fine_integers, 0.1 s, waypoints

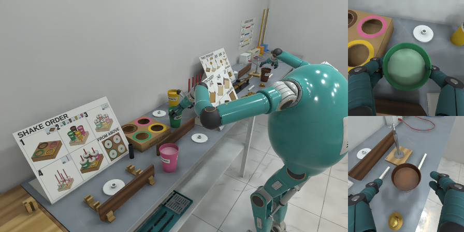R 600 -674 145, 52 -54 -66, -71 -70 1, 102, tips 0 -60 146, 12 59 147, -12 59 147. L 528 411 92, 61 22 -76, 35 -94 1, 70, tips 0 46 145, 12 -42 147, -12 -41 147. Base. Camera -397 1184 722, 68 -56 -48, -64 -77 0
59984,-67429,14516,23974,-9972,10816,10181,0,-6025,14584,1151,5866,14687,-1152,5866,14687,52801,41131,9204,-27962,-5027,-10373,7048,0,4584,14537,1151,-4229,14653,-1152,-4118,14656,0,0,0

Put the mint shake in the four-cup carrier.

60375,-67816,13393,24091,-9834,10885,10229,0,-6044,14580,1151,5898,14715,-1152,5898,14715,52814,41108,9268,-27977,-5026,-10352,5657,0,2606,14345,1151,-2419,14454,-1152,-2302,14456,15,-13,-4
